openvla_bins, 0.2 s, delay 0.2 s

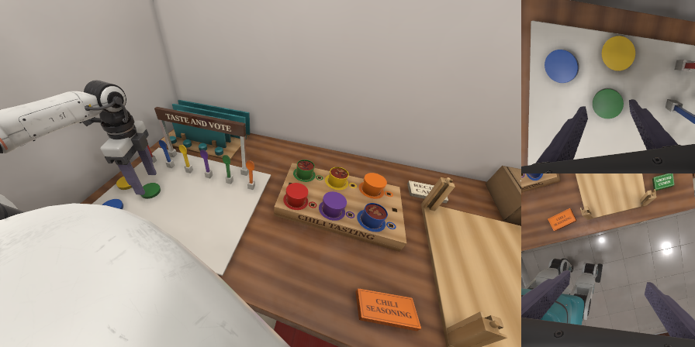R 340 160 33, 0 74 67, 74 46 -50, 128. L -342 21 674, 0 74 67, 6 -67 74, 72. Base. Head 43 42. Camera 527, 0 -74 -67

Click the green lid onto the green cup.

128 128 128 128 128 128 255 128 137 136 128 128 128 143 128 128 128 128 128
